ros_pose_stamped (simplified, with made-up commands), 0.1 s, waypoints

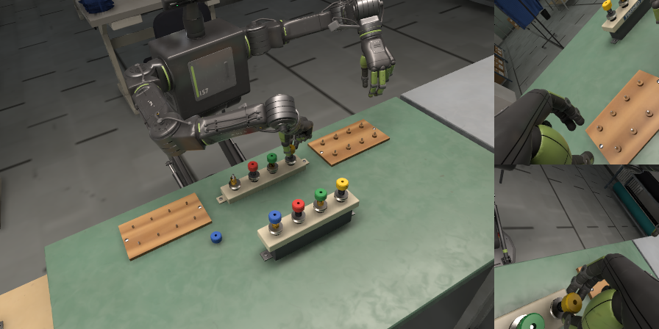R 488 16 79, -1 0 -100, -54 84 1, 20, tips 15 27 124, 24 63 125, 6 62 125, -10 41 64, -21 39 58. L 489 312 150, 0 0 -100, -93 36 0, 37, tips 16 -21 124, 23 -73 126, 6 -73 125, -10 -40 66, -21 -39 59. Base. Camera 1113 -468 743, -65 35 -67, 55 83 -10
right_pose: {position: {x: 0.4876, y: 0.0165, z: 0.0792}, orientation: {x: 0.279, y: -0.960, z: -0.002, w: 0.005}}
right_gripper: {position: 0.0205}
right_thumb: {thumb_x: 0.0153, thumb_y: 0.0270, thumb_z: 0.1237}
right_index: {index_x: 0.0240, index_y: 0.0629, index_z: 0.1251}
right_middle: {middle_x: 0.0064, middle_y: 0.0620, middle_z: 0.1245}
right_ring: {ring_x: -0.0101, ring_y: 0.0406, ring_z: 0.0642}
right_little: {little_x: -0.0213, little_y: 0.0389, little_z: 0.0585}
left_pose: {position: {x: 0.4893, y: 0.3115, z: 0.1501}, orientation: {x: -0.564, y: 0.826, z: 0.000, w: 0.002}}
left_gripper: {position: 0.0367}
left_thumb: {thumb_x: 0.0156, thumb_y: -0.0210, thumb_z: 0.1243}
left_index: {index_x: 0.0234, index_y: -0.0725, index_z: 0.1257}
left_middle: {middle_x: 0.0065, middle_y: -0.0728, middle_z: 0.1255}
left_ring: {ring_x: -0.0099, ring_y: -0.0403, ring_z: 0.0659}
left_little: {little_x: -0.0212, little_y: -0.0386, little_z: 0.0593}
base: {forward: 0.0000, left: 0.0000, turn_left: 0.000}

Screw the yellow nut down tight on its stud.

right_pose: {position: {x: 0.4882, y: 0.0159, z: 0.0799}, orientation: {x: 0.222, y: -0.975, z: 0.000, w: 0.005}}
right_gripper: {position: 0.0046}
right_thumb: {thumb_x: 0.0163, thumb_y: 0.0442, thumb_z: 0.1190}
right_index: {index_x: 0.0222, index_y: 0.0542, index_z: 0.1223}
right_middle: {middle_x: 0.0056, middle_y: 0.0540, middle_z: 0.1210}
right_ring: {ring_x: -0.0102, ring_y: 0.0406, ring_z: 0.0630}
right_little: {little_x: -0.0207, little_y: 0.0388, little_z: 0.0571}
left_pose: {position: {x: 0.4891, y: 0.3119, z: 0.1499}, orientation: {x: -0.561, y: 0.828, z: 0.000, w: 0.001}}
left_gripper: {position: 0.0368}
left_thumb: {thumb_x: 0.0155, thumb_y: -0.0211, thumb_z: 0.1243}
left_index: {index_x: 0.0238, index_y: -0.0732, index_z: 0.1257}
left_middle: {middle_x: 0.0060, middle_y: -0.0730, middle_z: 0.1251}
left_ring: {ring_x: -0.0099, ring_y: -0.0401, ring_z: 0.0662}
left_little: {little_x: -0.0209, little_y: -0.0387, little_z: 0.0593}
